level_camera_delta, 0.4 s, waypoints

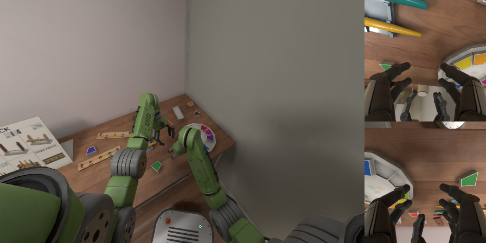R -18 617 331, -19 93 30, -84 1 -54, 60, tips 18 -38 147, 18 38 147, -18 38 147, -18 -38 147. L -96 619 408, 28 92 -27, 73 -1 69, 61, tips 18 38 147, 18 -38 146, -18 -38 146, -18 38 146. Base. Camera 709, 0 75 66, 100 0 0

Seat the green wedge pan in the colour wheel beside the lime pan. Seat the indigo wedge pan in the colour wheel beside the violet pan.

R372532454500466501501t500499500i500500500m500500500r500500500 L336500490500448502501t500500500i500500500m500500500r500500500
